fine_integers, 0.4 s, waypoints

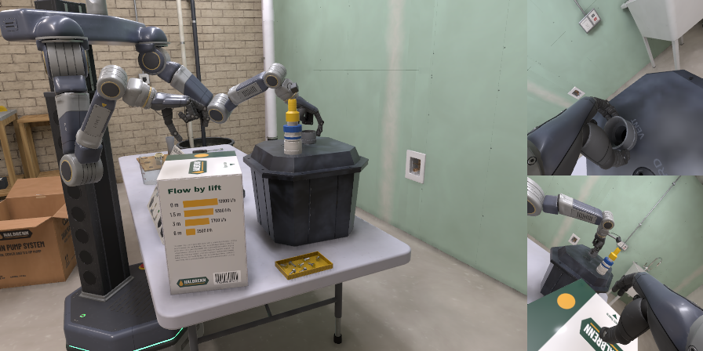R 420 -141 935, 30 29 -91, 66 63 42, 67, tips 15 6 125, 24 88 125, 7 87 125, -10 40 66, -21 39 59. L 655 272 855, 1 -1 -100, -79 -62 0, 60, tips 15 -9 124, 24 -84 125, 6 -84 125, -10 -41 65, -22 -40 58. Base. Camera 978 -1086 1107, -33 90 -28, 94 33 -4
42018,-14097,93471,11470,26780,5925,6677,1497,572,12457,2390,8767,12546,664,8731,12471,-992,4002,6644,-2099,3855,5918,65549,27157,85539,28220,-13730,153,5975,1532,-934,12419,2389,-8379,12520,603,-8439,12529,-964,-4067,6531,-2203,-4023,5802,0,0,0

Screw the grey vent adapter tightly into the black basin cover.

42035,-14136,93456,11448,26765,5887,6702,1594,495,12379,2388,8741,12603,610,8715,12445,-999,4005,6623,-2071,3857,5918,65536,27078,85656,29523,-10860,-26,4950,1532,-1596,12425,2390,-8003,12527,602,-8063,12537,-964,-4068,6259,-2172,-4030,5683,-15,18,2
